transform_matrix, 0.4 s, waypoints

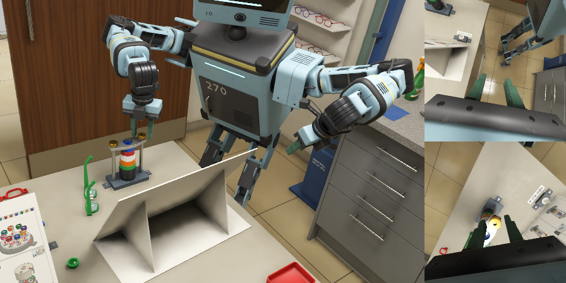R 537 -56 167, -2 0 -100, -43 90 1, 40. L 370 388 234, -19 -50 -84, -93 36 0, 40. Base. Camera 1400 677 888, -74 -41 -54, -55 83 12
right matrix: -0.902 -0.431 -0.022 0.537 -0.431 0.903 -0.003 -0.056 0.021 0.007 -1.000 0.167; gripper: 0.040
left matrix: -0.300 -0.934 -0.194 0.370 -0.789 0.357 -0.500 0.388 0.537 0.002 -0.844 0.234; gripper: 0.040
base: 0.000 0.000 0.000

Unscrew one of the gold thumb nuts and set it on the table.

right matrix: -0.866 0.500 -0.018 0.537 0.500 0.866 0.000 -0.056 0.016 -0.009 -1.000 0.167
left matrix: -0.300 -0.934 -0.194 0.370 -0.789 0.357 -0.501 0.388 0.537 0.003 -0.844 0.234
